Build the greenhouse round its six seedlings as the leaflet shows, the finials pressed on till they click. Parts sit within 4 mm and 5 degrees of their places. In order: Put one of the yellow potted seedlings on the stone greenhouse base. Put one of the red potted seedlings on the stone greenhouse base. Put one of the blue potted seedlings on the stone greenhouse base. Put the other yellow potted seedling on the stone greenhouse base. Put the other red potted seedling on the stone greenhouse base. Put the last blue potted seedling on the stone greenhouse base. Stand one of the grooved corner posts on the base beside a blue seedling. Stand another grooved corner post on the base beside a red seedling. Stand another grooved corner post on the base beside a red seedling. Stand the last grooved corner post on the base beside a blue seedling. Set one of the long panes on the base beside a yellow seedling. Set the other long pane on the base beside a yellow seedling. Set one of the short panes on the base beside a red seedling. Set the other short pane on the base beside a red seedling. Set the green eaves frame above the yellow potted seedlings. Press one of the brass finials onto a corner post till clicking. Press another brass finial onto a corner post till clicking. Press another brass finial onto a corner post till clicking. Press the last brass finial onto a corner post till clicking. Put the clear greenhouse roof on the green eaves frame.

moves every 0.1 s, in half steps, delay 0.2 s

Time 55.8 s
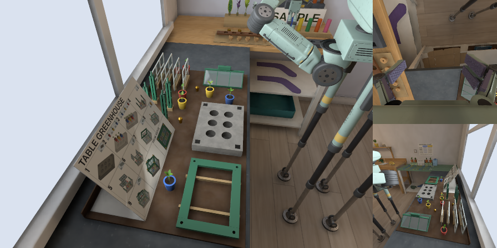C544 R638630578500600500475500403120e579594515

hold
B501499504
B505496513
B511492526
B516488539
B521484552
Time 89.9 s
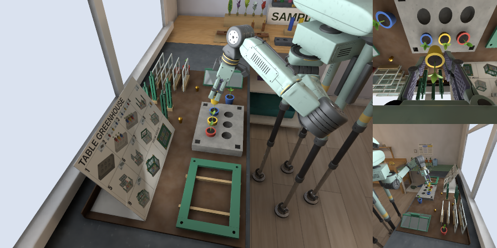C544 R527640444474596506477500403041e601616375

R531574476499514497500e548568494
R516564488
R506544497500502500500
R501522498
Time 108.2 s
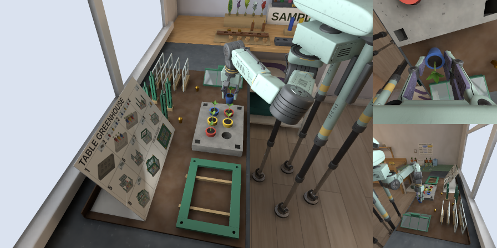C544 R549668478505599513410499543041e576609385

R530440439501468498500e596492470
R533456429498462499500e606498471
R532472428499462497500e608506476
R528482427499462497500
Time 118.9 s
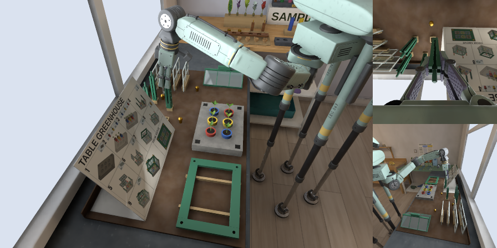C544 R479626444482598503482500402019e565594399

R598476441e590500455
R598478439499500497500e592502461
R598478441e589508466
R597478439e591510470
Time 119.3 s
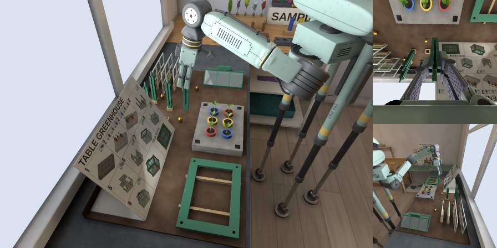C544 R499619431481598503482500402019e584592389

R596480440e588514475
R596484440e588518479
R598494441e589526482
R598508439e597534484
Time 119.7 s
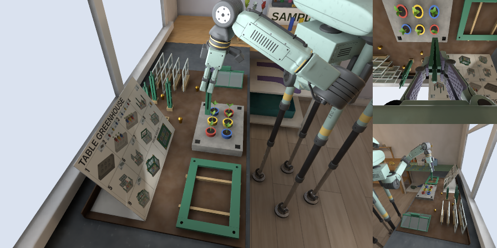C544 R519614418482598503482500402019e604594382

R589534444e607524496
R573558453499502497500e604526501
R551570468e585518507
R527570483e558516506
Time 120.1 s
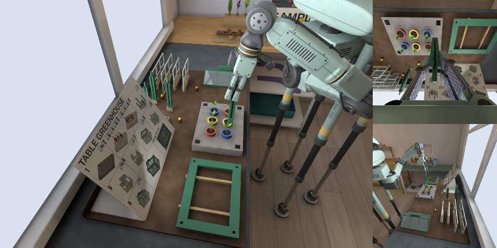C544 R539616406482598503482500402019e625600379

R511554492e532512504
R504534497
hold
R500504500
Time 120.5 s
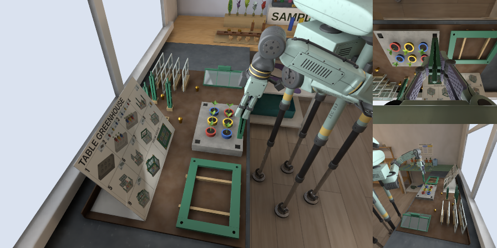C544 R546630401483598503481500402019e638604380

hold
hold
R499508502
R499520502502500501500
R500532500
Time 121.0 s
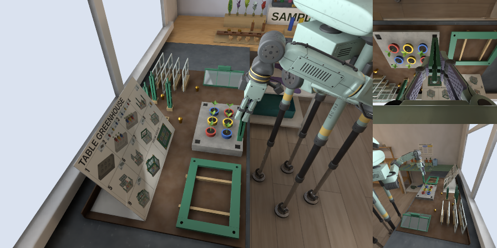C544 R546632401483598503481500402019e638605380

R500540500
R500536500
R500526500
R500518500e507506499
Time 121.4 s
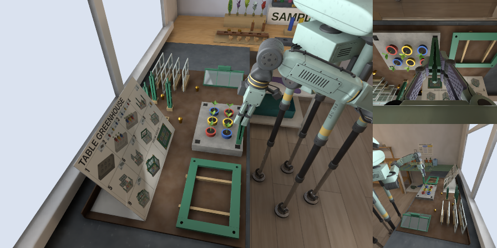C544 R546638402483598504481500402019e639609379

R500516500e504504500
R500514500e503506499
R500518500e505510498
R500524500e505512498
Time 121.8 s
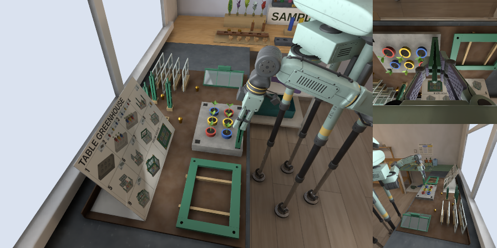C544 R546643402483598504481500402019e640611378

R500528500e505512498
R500524500
R500518500
R500508500
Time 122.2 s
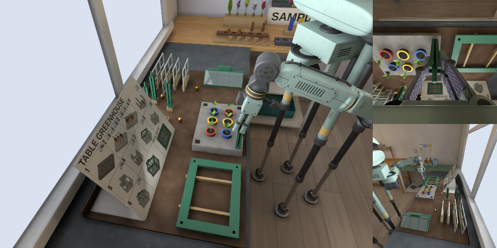C544 R546648402483598503481500402019e641613378

hold
hold
R500502500500500500517
hold
hold
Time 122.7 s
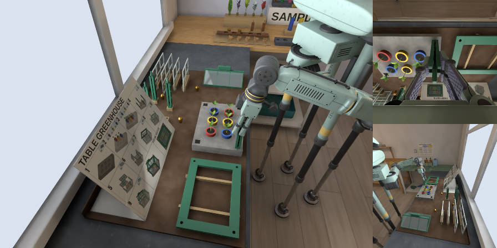C544 R546650401482598504481500402019e641614378

hold
hold
hold
R500494500
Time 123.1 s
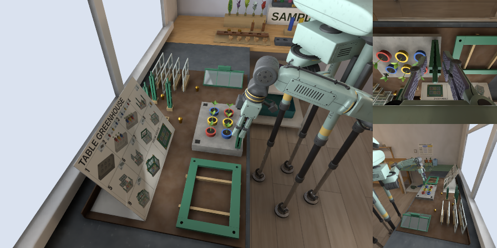C544 R546650401482598503481500402036e641614378

R500484500
R500464500
R500442500
R499418502e489456508
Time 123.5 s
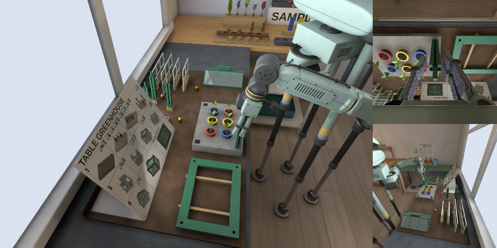C544 R546648401483598504481500402036e641614378

R495400504e483444511
R488404514e469444511
R473422529501500498500e453444511
R453450545500500496500e438444510
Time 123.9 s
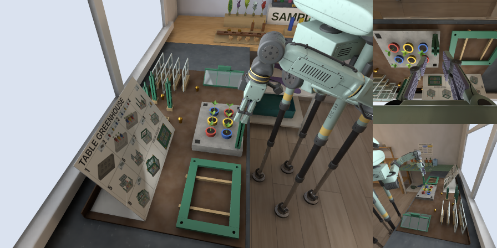C544 R545630402482598503481500402036e638605379

R434476564498500495500e417446510
R421494575498500495500e404458510
R419504579500500496500e386484505
R418504581500500496500e381488511
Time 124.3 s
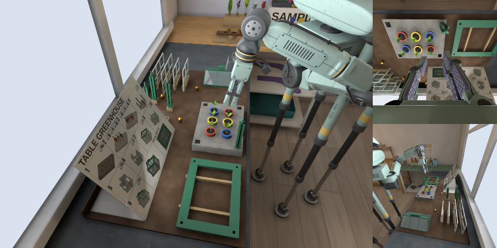C544 R535621413486599503481500402036e625594382

R415504582498500495500e375496517
R418504581498500495500e375500526
R417506582500500496500e384494538
R417504578499500497500e388500544
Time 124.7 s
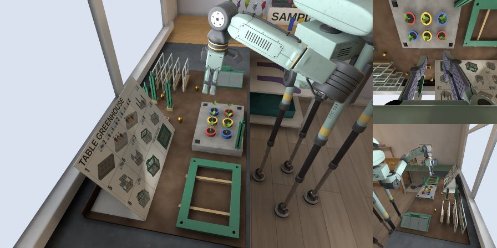C544 R517621430490600502481500402036e601590385

R415502582497500496500e381510552
R418506581498500495500e393508560
R418508581500500496500e406498570
R419512579499500497500e414498576
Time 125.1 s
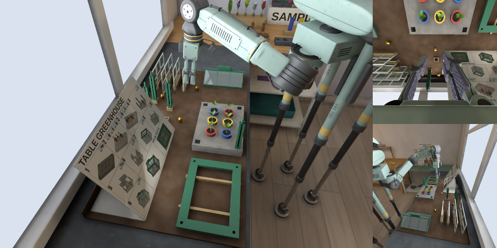C544 R500622447495600501481500402036e575590394

R419518579499500497500e416504580
R427530568499500497500e427514572
R441540555499500497500e445520556
R460540535
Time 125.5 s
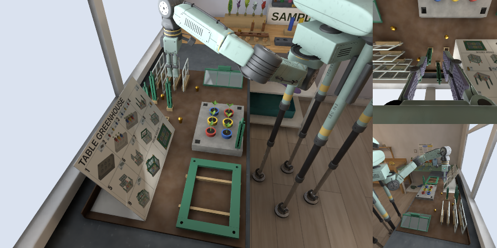C544 R483625464499600500481500402036e556591411

R480534516
R494522503
hold
hold
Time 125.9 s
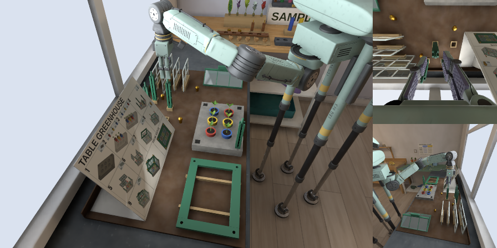C544 R476633471500600500481500402036e547594419

R500500500
hold
R498504499500500500504
R498510499
R501524498
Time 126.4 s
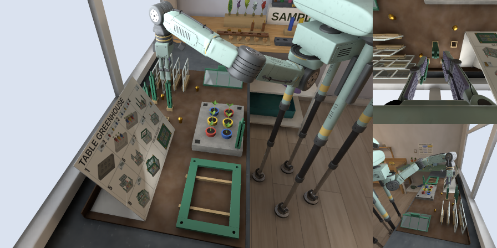C544 R476633471500600500481500402036e547595419

R501538498
R499550497
R500554500e499520486
R500552500e499518488
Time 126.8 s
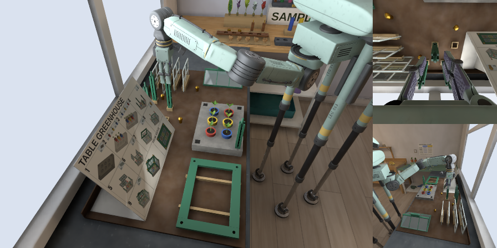C544 R476638471500600500481500402040e547597417

R500544500e499516490
R500534500e499514493
R500524500
R500514500
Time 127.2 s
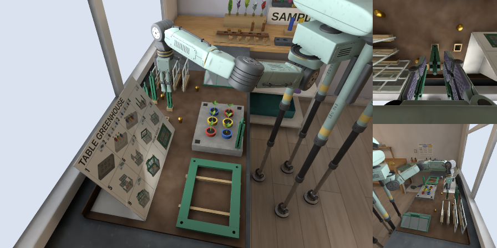C544 R476649470500600500481500402040e546602415

R500506500
hold
hold
hold
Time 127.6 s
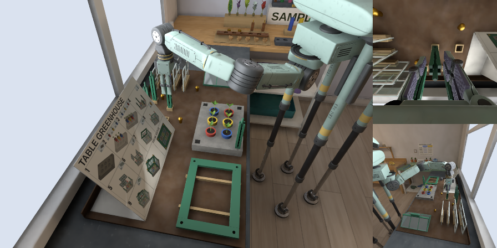C544 R476652471500600500481500402040e546603414

R500500500500500500460
hold
hold
hold
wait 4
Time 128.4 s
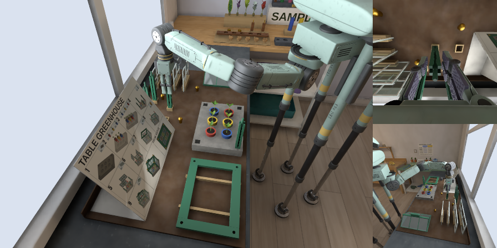C544 R476652471500600500481500402029e546603414

hold
hold
R500494500
R500488500
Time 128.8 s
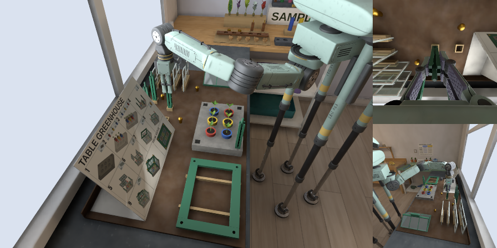C544 R476652471500600500481500402019e546603414

R500472500
R500456500
R500444500
R500442500e503470515
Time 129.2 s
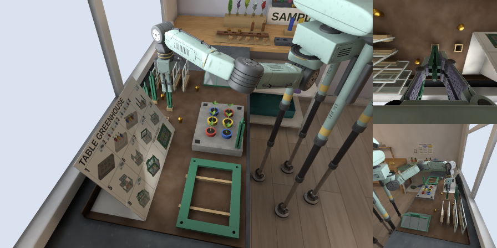C544 R476650470500600500481500402019e546602415

R500450500
R502466501
R500482500
hold
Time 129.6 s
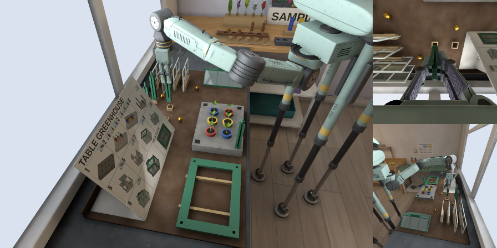C544 R476638470500600500481500402019e547597417

hold
R500500500
hold
R502494501
R504486500
R516474504
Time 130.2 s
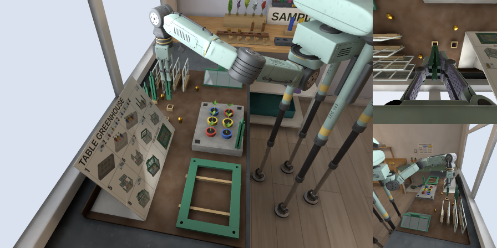C544 R476636470500600500481500402019e547596418

R535466510
R561466517e528474481
R584476520e538472471
R602486521e546478461
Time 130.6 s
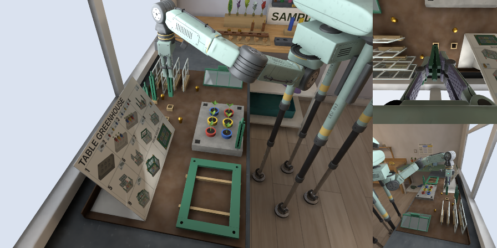C544 R480631471500600500482500402019e548594417

R607498517e537502456
R609504509e530520453
R611508501
R610508494
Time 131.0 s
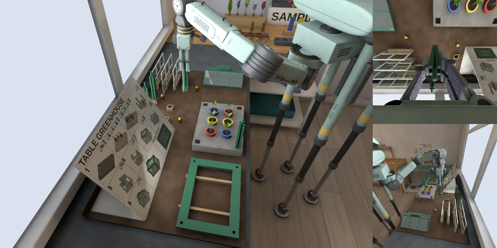C544 R500628475498600500481499402019e557590409

R613508488
R608508481e559504454
R606508473e564506453
R605508466e567514452
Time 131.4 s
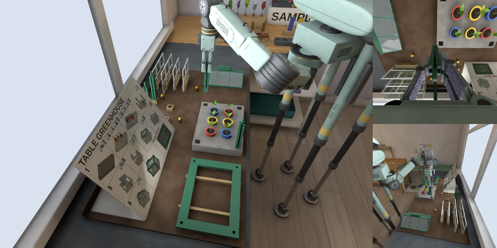C544 R520629475498600500481500402019e567593399

R601508459e576518452
R591508458e581512460
R577506462e573514466
R557504470
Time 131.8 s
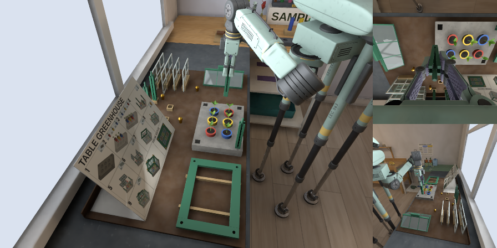C544 R545631467499600500481500402019e581595388

R536504479
R518502487
hold
hold
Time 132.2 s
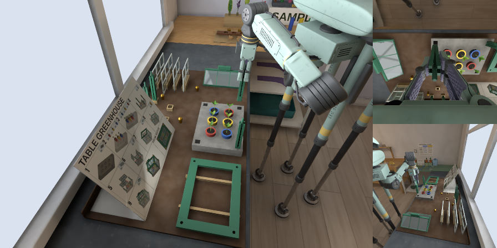C544 R557632461499600500481500402019e593599382

hold
R500510500
R502520501
R501532503
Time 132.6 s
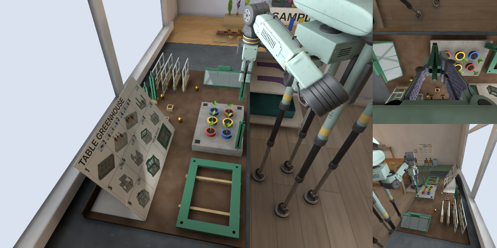C544 R558632460500600500481500402019e594599382

R499538502
R500536500
R500528500
R500520500
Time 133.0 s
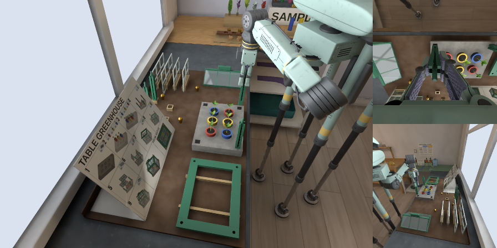C544 R558638460500600500481500402019e594602381

R500514500
R500514500
R500518500
R500524500
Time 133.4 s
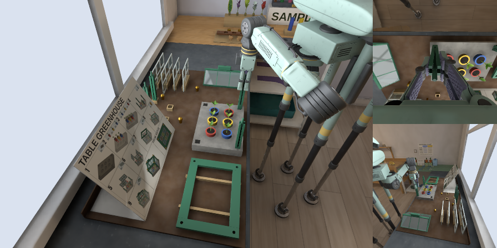C544 R558643460500600500481500402019e594604380

R500528500
R500524500e504506497
R500518500
hold
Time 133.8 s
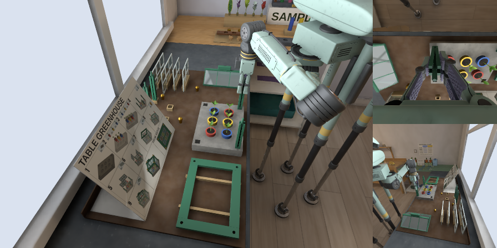C544 R558648460500600500481500402019e593607379

R500502500
hold
hold
R500502500500500500516
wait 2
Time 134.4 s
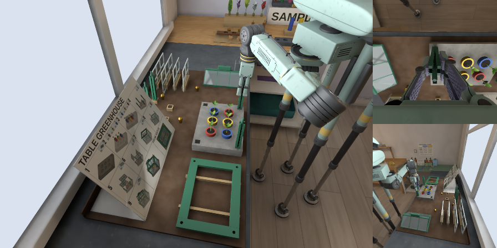C544 R558650460500600500481500402019e594607379

hold
hold
hold
R500496500
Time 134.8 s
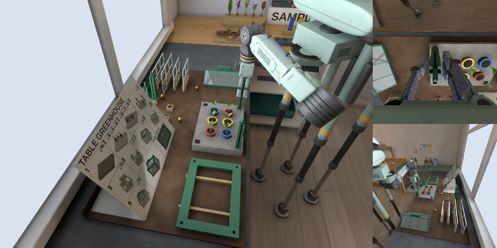C544 R558650460500600500481500402035e594607379

R500486500
R500466500
R500444500
R499426502
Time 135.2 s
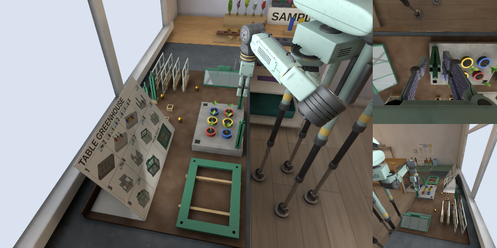C544 R558648460500600500481500402035e594607379

R496414503
R483420507
R463442514
R438468523e456464531
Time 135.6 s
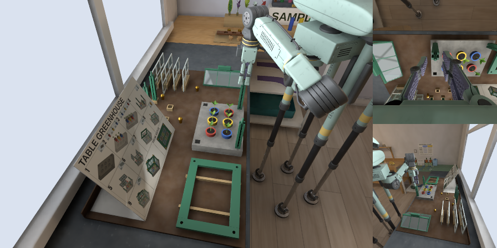C544 R558634460500600500481500402036e593600382

R414486529e443468538
R397494531e434474542
R391498530e431482544
R386498525e431488544
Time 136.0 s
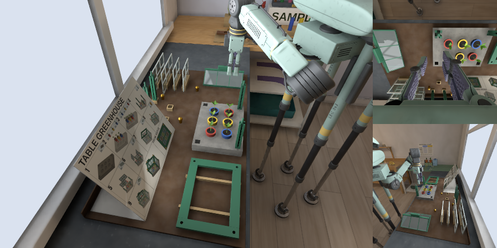C544 R543626466501600500481500402036e585593388

R387498521e432494545
R385498515e436498547
R384498513e439500549
R384498508e441504550
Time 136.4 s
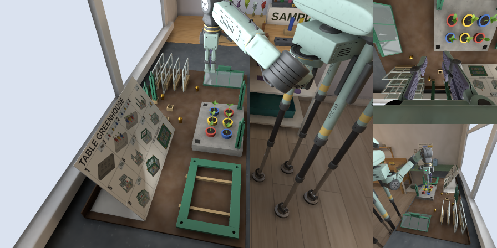C544 R520625471501600500481500402036e570590398

R385498502e443506551
R386498496e447508551
R385498490e447510556
R387500487e447512560
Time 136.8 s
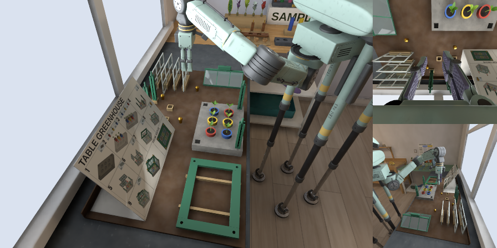C544 R496624472501600500481500402036e557591409

R386502484e448512567
R387508478e449514573
R389514474e452520581
R401524474e455524580
